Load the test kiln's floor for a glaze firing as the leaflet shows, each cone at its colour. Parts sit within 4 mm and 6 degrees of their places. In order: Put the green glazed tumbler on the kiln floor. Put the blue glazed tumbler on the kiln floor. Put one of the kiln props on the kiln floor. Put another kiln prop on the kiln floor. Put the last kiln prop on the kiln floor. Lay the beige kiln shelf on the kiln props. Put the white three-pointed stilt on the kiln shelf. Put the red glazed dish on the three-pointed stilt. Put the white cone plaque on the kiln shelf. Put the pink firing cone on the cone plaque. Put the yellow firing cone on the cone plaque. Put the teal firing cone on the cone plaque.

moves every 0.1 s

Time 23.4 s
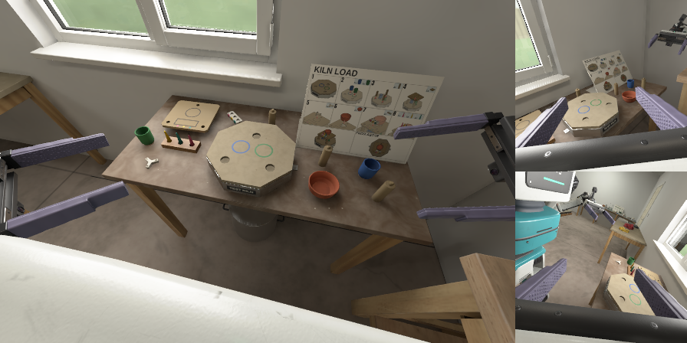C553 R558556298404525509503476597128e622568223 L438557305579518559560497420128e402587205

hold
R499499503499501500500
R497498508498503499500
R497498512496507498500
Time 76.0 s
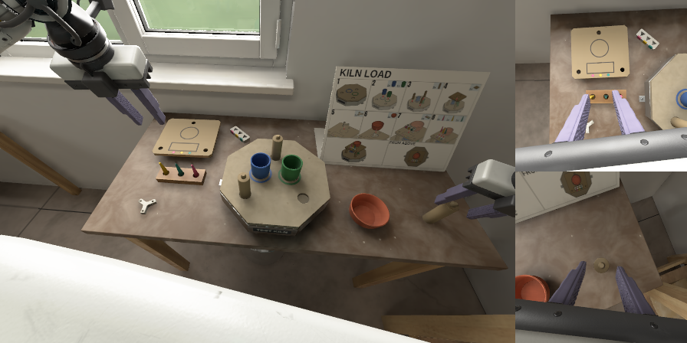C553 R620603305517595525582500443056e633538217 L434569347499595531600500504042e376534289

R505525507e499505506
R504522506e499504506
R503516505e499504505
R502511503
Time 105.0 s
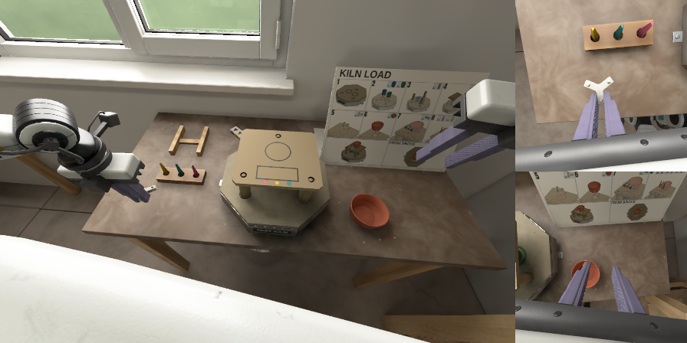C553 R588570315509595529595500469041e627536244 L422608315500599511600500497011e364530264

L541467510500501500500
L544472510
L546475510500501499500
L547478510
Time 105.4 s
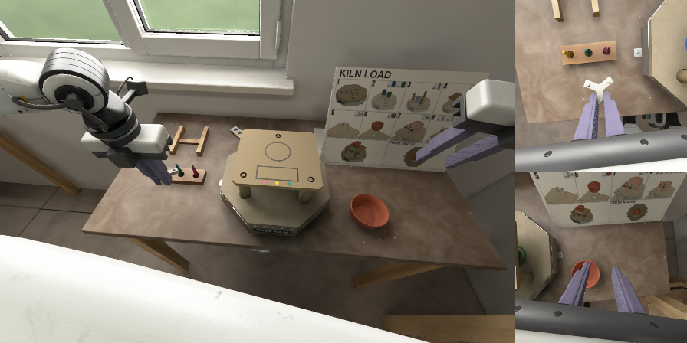C553 R588570315509595529595500469041e627536244 L443593320500599511600500496011e374521284

L548480511500501499500
L549482511
L550484511500501500500
L551486511500502500500
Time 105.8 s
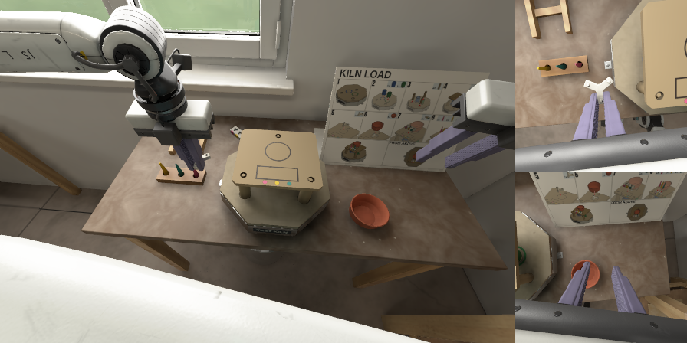C553 R588570315509595529595500469041e627536244 L465584324500599510600501494011e392512302

L551488511e546485525
L551490511e547487521
L551491511501501499500e547491518
L552494510e548494515
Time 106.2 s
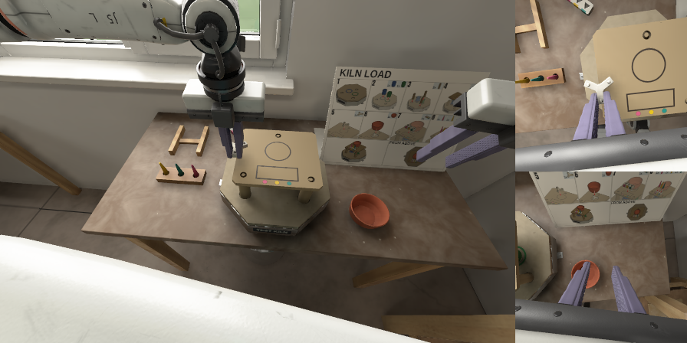C553 R588569315509595529595500469041e627535244 L488580329500599510600501493011e414507312

L551498510e548499512
L545502509500501499500e543501508
L536506508
L522510506
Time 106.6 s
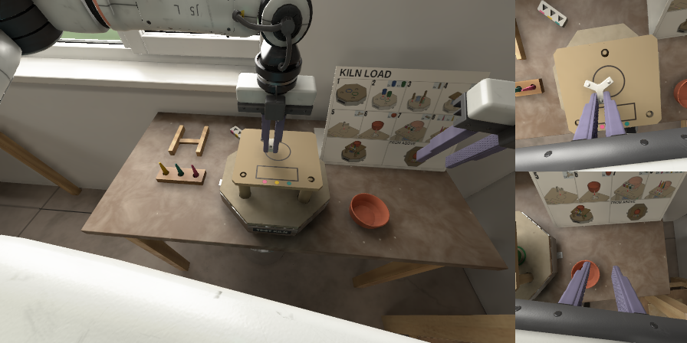C553 R588569315509595529595500469041e627535244 L508580333500600510600500492011e433507316

L510513503
L503509501
hold
hold
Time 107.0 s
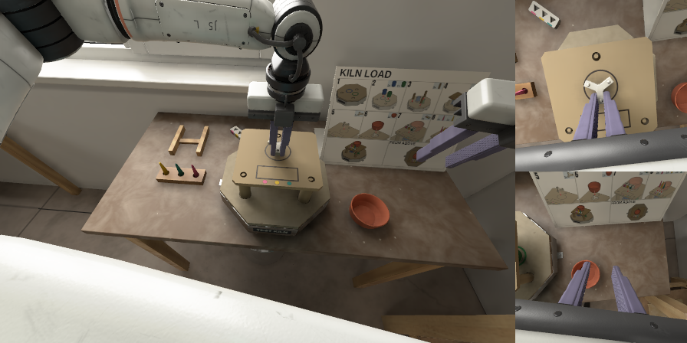C553 R588569315509595529595500470041e627535244 L511584333501599510600500492011e436509316

hold
L500503500
L501506500500501500500
L501506500
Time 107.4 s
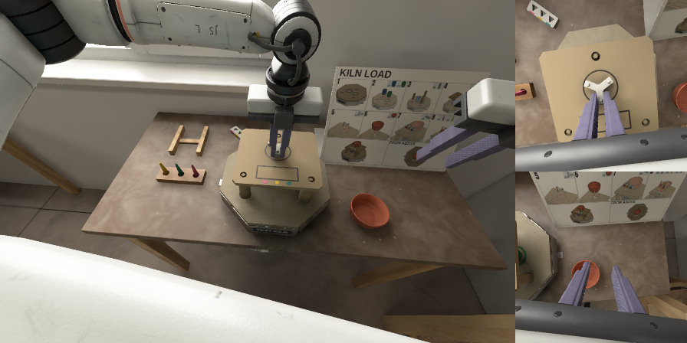C553 R588569315509595529595500470041e627535244 L511585333501599510600500491011e436509317

L500505500
hold
hold
hold
L500500501501500500511
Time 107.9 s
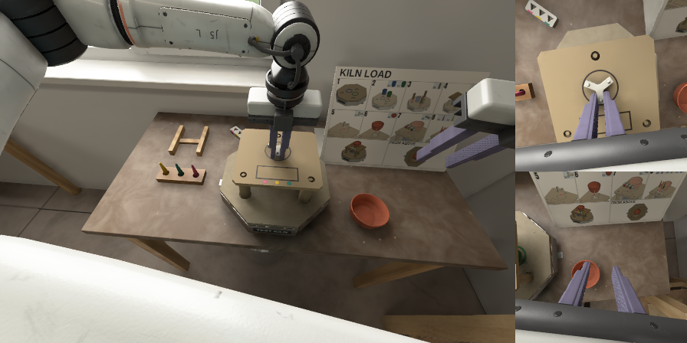C553 R588569315509595529595500470041e627535244 L511586333501599510600500491011e436510317

hold
L500500500500500500500
hold
R498503499 L500497499
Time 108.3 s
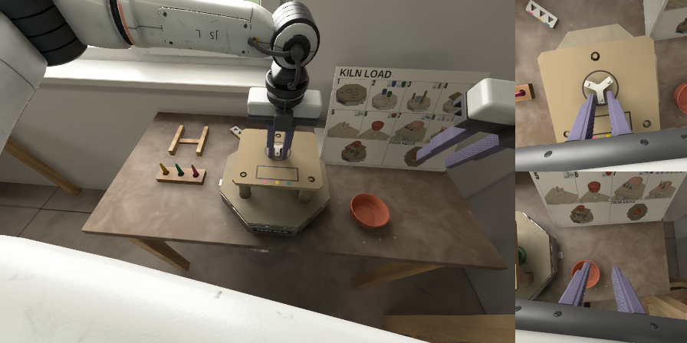C553 R588569315509595529595500470041e627535244 L511586334501599511600500491022e436510317

R496509497 L500493499
R492518495500500499514 L498488499
R489526492500499499500 L495484499
R485533491500498500540 L486484501
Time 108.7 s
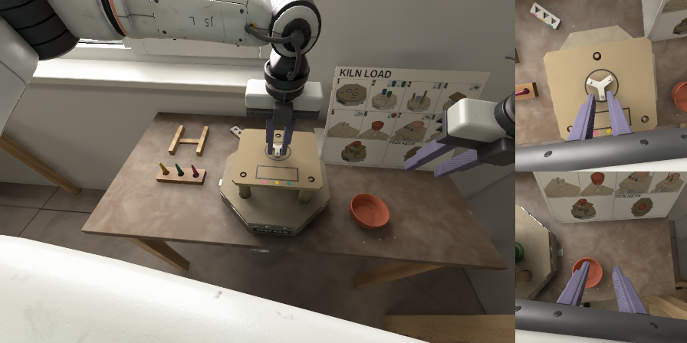C553 R584577312509595529595500470054e627538243 L510581333501599511600500491022e435508316

R484540490500498500540 L473484503501499500500
R483543490500498500540 L462486506503498500504
R484544491500498500530 L456488507504498500500
R486542494 L453490508504497500510
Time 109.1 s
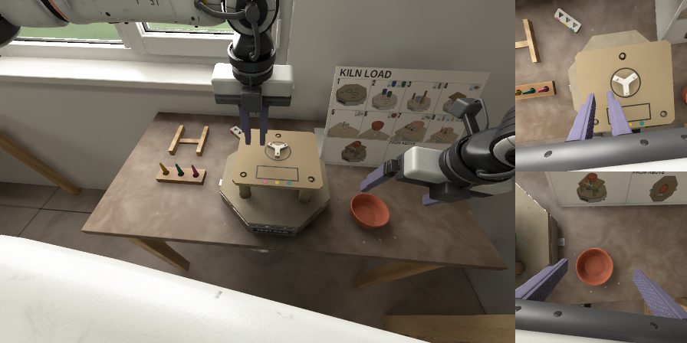C553 R577596308509595529596499473124e627546240 L494575335502599515600499493022e419505313

R489538497500499501500 L451492508504497501500
R494531500 L451494509504497501506
R498523502500499500500 L452495509504497500500e459502479
R499514503 L451495509504497501500
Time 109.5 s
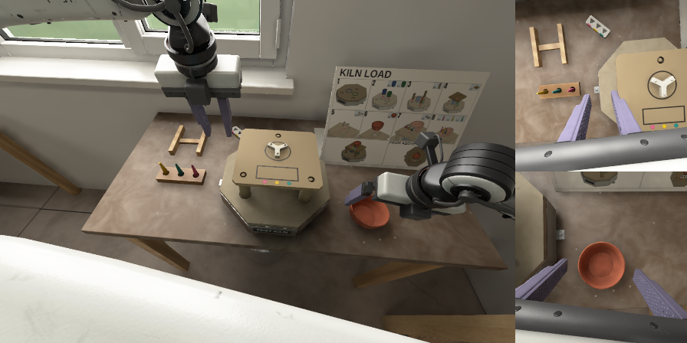C553 R574610308508595529597500474124e626551240 L473572339501598521600499498038e399506305

L451495509504497501500
L451496509504497501500
L451497509504498500500
L454497508503498500503
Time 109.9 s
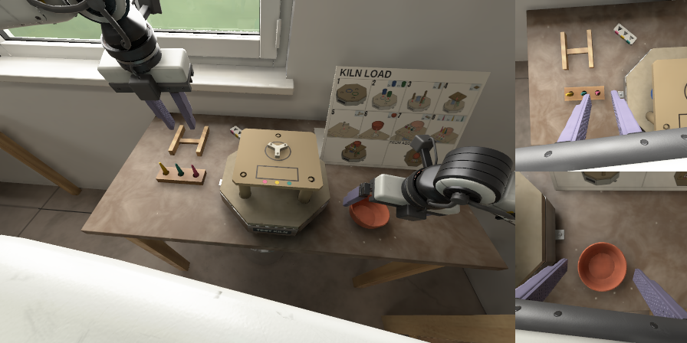C553 R574611308508595529597500475124e625552240 L451570344500596528600499501038e383511293

L458498507503498501500
R501500500 L466498506502498501500
L476499505
L486499503500500500503
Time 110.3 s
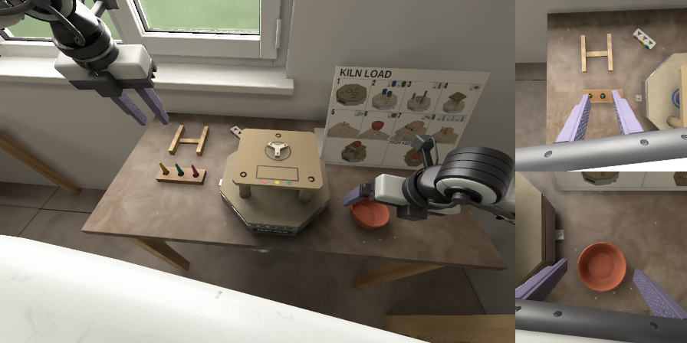C553 R574611308508595530597500475124e626552240 L436569346499595530600499504041e374516284

L494500501
hold
hold
hold
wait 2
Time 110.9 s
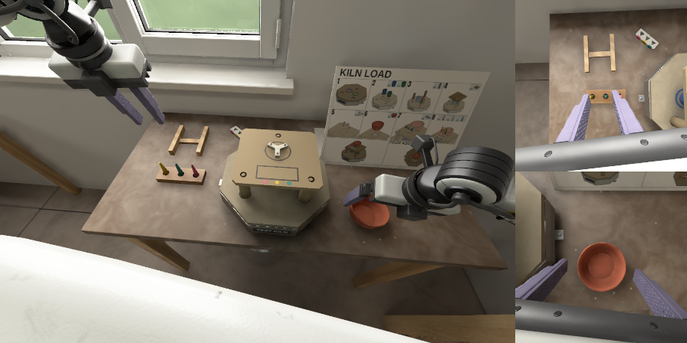C553 R574611308508595529597500475124e625552240 L434569347499595530600499503041e374517283

R500506502
R501513504e500501500
R502518505
R502520507
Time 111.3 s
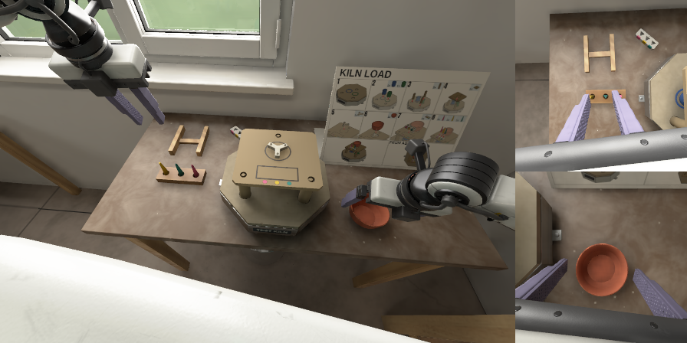C553 R575616310508595529597500475124e625553240 L434569347499595530600499503041e374517283

R501518505
R501512504
hold
hold
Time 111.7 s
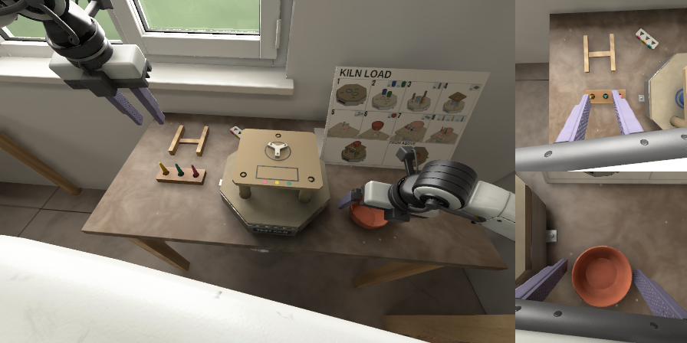C553 R575622312508595529597500475124e624555240 L434569347499595530600499503041e374517283

R500500500501500500460
R501500500500500500460
R500500500500500500460
hold
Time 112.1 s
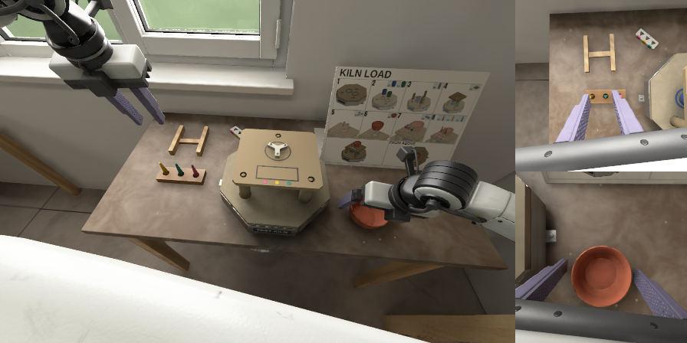C553 R575622312508595530597500475121e624555240 L434569347499595530600499503041e374517283

R500500500500500500460
R500500500500500500460
R500500500500500500490
R500500500500500500490
R500500500500500500490
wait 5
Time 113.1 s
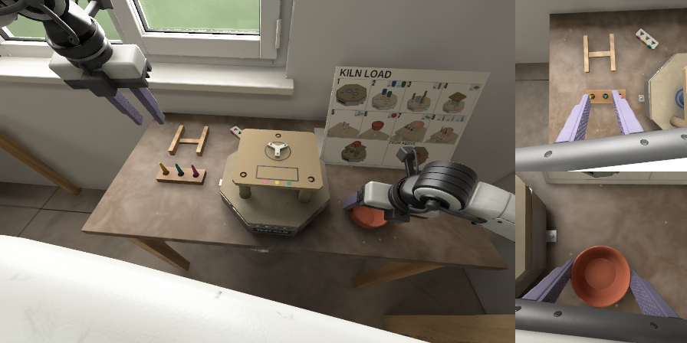C553 R575622312508595530597500475099e624555240 L434569347499595530600499503041e374517283

R500493500
R499485500
R497475501500499500500
R494467503500498500500
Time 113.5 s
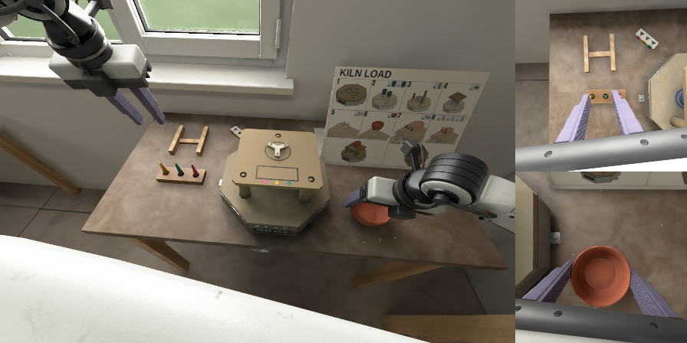C553 R574615312508595530597500475099e624553241 L434569347499595530600499503041e374517283

R487459506500495500500
R480455508500492500500
R475456510500491500500
R471459512500491500500
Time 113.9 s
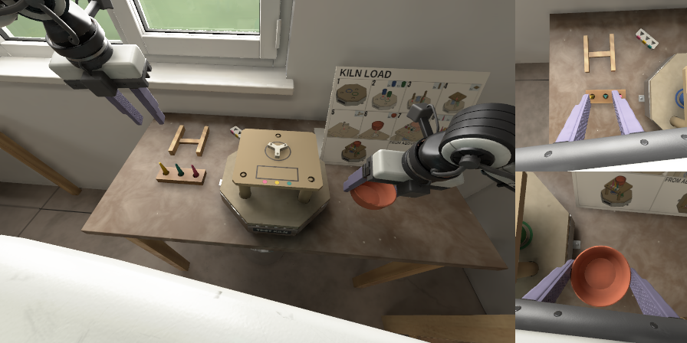C553 R568599315505595531599500484099e622548250 L434569347499595530600500503041e374517283

R468462515500491500500e482485535
R465465516500491500500
R463468516500491500500
R461470516500491500500e476475532
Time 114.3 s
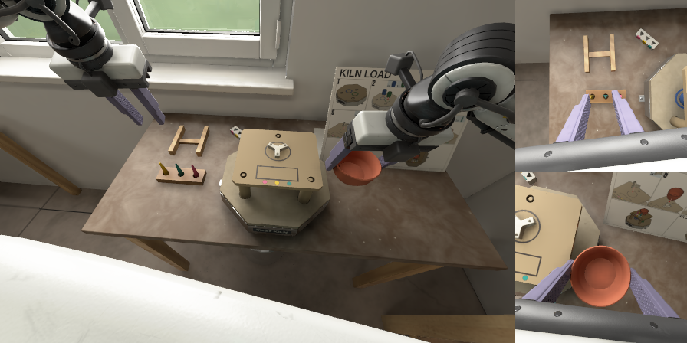C553 R553582321501595531600500498099e612542266 L434569347499595530600500503041e374517283

R459472517500491501500e473473530
R457475518500491501500e471478527
R456479519501491501500e469475525
R455483519501491500500e467477522
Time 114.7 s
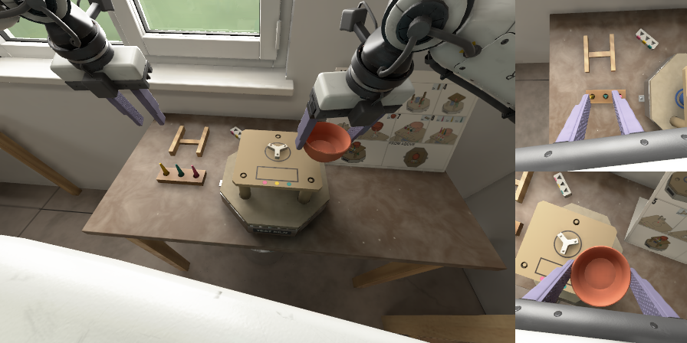C553 R532570330496595530599500514099e599530279 L434570347499595530600500504041e374517283

R455489519501491500500e465487520
R457496518501492501500e465492517
R466507515501494501500e472501512 Le501498500
R476516511
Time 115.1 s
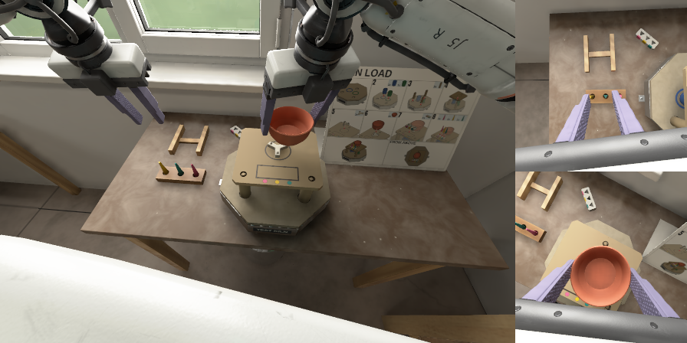C553 R514568338493595529597500525099e584526287 L434569346499595530600500503041e374516283

R487519506500499500500
R495517502500499500500
R500511500
hold
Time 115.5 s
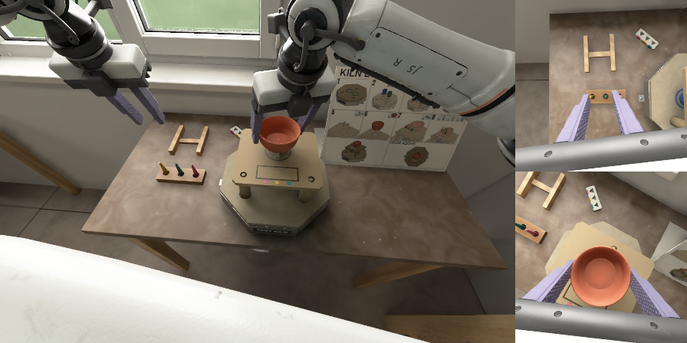C553 R510575339492595529596500527099e581530288 L434569347500595530600499503041e374516283

hold
hold
R501504501
R502508502500501501500
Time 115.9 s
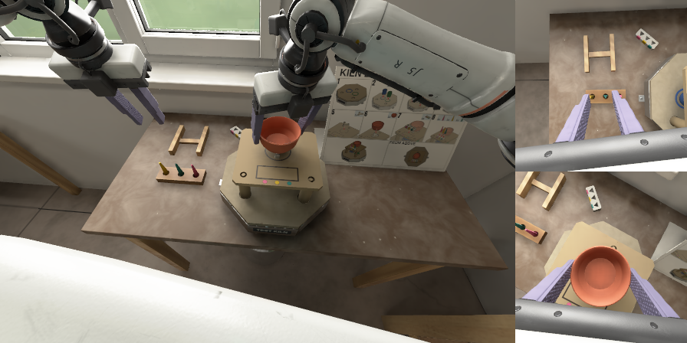C553 R511576340492595529596500527099e582530288 L434569347499595530600499503041e374516283

R502508502
R501506501
R500503500
hold
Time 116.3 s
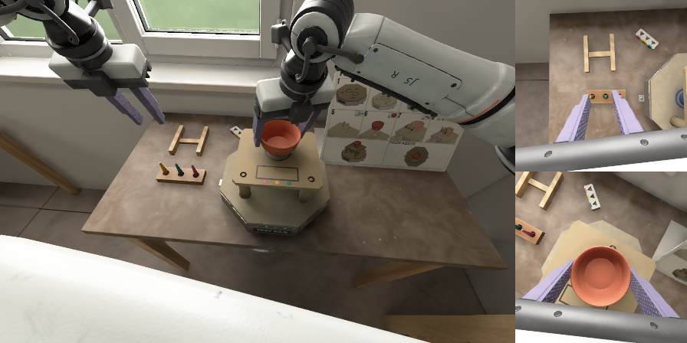C553 R511579340491595530597501526099e582532288 L434569347499595530600499503041e374516283

hold
R500500500500500500513
hold
hold
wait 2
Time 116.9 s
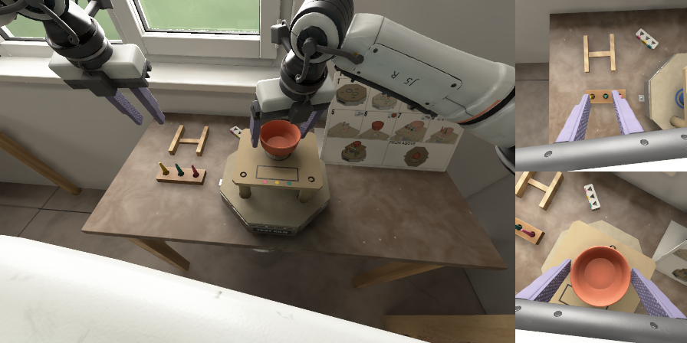C553 R511579340491595530597501526112e582532288 L434569347499595530600499503041e374516283

hold
R500498499 L503502503
R501493497 L507506508
R501488496 L513512514500503501500
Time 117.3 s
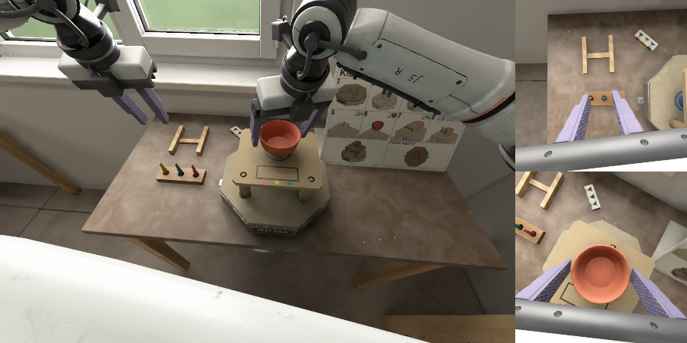C553 R511577339491595530597501526112e583531287 L436571349499595530600500503041e375516285

R501484496 L520517521500508501500
R506483494 L524521526500512500518
R512484492499501500500 L527524529500515500500
R523486490499504500500 L529525530500517500540e523501524
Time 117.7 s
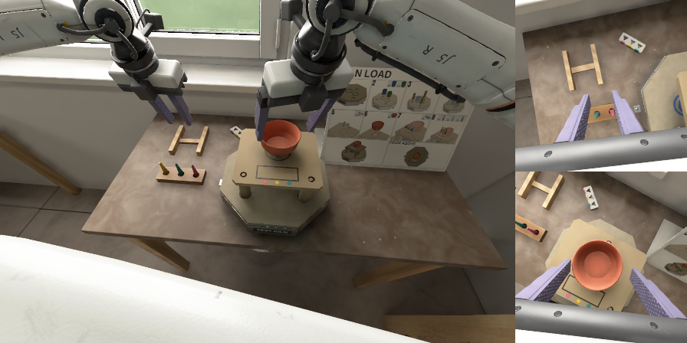C553 R514570337492595530597501525112e585528287 L446580359503596529599501487041e383516295

R536489487500507500500 L529525531500518500540e524502523
R546493484500510500500 L529525530500518500540
R551496484499512500500 L529526530500518499540
R553499484499513499500 L528527530500518499537
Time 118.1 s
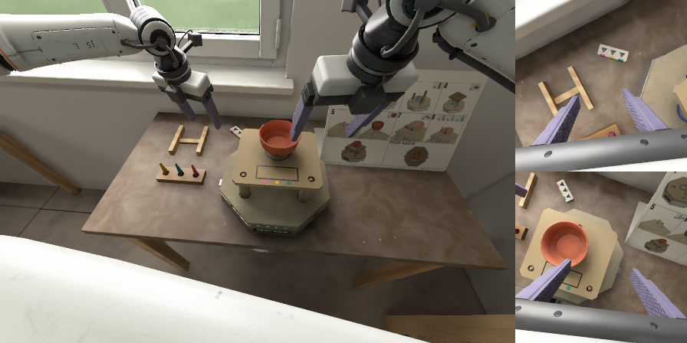C553 R533566330496595531599501511112e600527279 L458591372511596526592500460081e395518305

R553501485499513499500 L528527529500518500500
R553502485499513500500 L528528528501518500500
R554502485500513500500 L528528528501518500500
R553502485500513499500 L526529527500517500500
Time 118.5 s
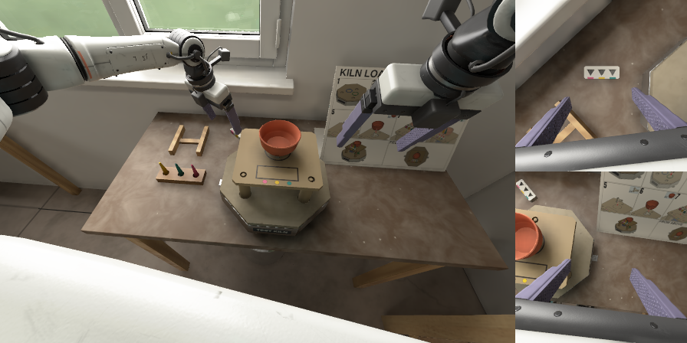C553 R560567322503595531599501488112e615529265 L472605386518596520575500434114e411526314

R553503485499513499500 L523529525500513500500
R551504486499512499500 L517526519501508499500
R548504487499510499500 L511520512501504499500
R539503489499507500500 L505512506
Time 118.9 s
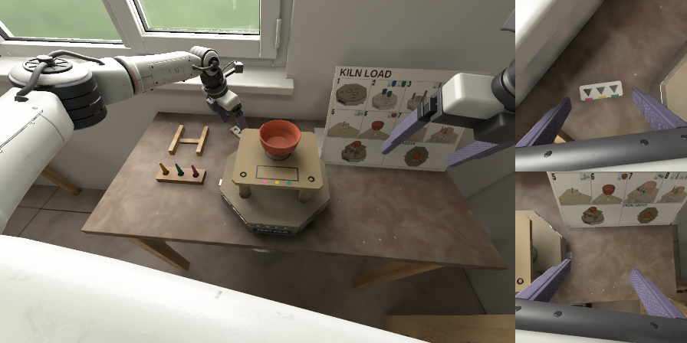C553 R579568317508595529596500473112e625530249 L479615393521596518568499426114e426535318

R528502492500504500500 L502506502501500500500
R516501496 L500501501
R506501499
hold
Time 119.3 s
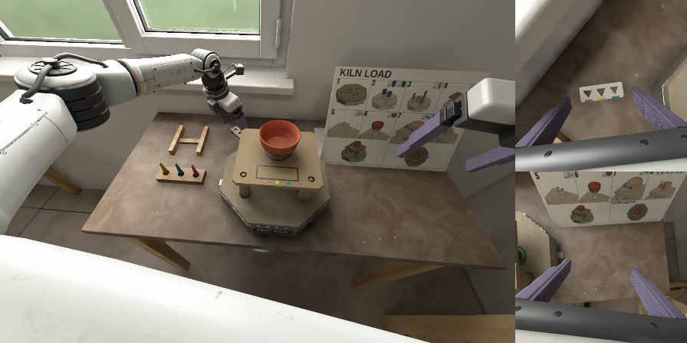C553 R588569315509595529595500470112e628531242 L479617393521596519568500426114e427536318

R500500500
hold
L501502501
L503507502
L505512503
